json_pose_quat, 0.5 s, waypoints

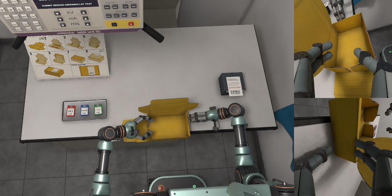R 479 -42 852, -1 82 -57, -2 57 82, 44, tips 0 -30 145, 12 31 147, -12 31 147. L 440 195 918, 22 -87 -45, -90 0 -43, 43, tips 0 31 146, 12 -29 147, -12 -30 147. Base. Camera 127 236 2234, 33 -2 -94, -5 -100 1
{"right": {"position": [0.479, -0.042, 0.852], "rotation": [0.003, 0.011, -0.885, -0.466], "gripper": 0.044, "thumb": [0.000, -0.030, 0.145], "index": [0.012, 0.031, 0.147], "middle": [-0.012, 0.031, 0.147]}, "left": {"position": [0.440, 0.195, 0.918], "rotation": [0.210, 0.519, -0.674, 0.481], "gripper": 0.043, "thumb": [0.000, 0.031, 0.146], "index": [0.012, -0.029, 0.147], "middle": [-0.012, -0.030, 0.147]}, "base": [0.000, 0.000, 0.000]}

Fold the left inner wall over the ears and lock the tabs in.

{"right": {"position": [0.479, -0.043, 0.849], "rotation": [0.003, 0.010, -0.886, -0.464], "gripper": 0.030, "index": [0.012, 0.027, 0.146], "middle": [-0.012, 0.027, 0.146]}, "left": {"position": [0.413, 0.264, 0.914], "rotation": [0.072, 0.346, -0.763, 0.541]}}
